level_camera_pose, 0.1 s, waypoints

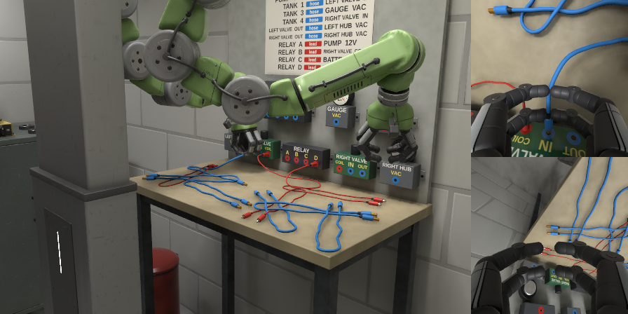R 335 216 977, 8 91 40, -98 0 19, 13, tips 18 -15 130, 18 14 130, -18 15 130, -18 -14 130. L 45 334 1542, 15 98 -14, -67 20 71, 0, tips 18 8 130, 18 -8 131, -18 -10 130, -18 8 130. Base. Camera 395, 0 21 98, 100 0 0
R584554494508591540402500519013t500500500i500500500m500500500r500500500 L511584635515598486433520571000t500500500i500500500m500500500r500500500 B500500500

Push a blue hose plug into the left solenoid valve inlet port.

R584554494507591541402499519014t500500501i500501500r500499501 L512583636515598487433520571000t500484489i500524482m500523484r500478483
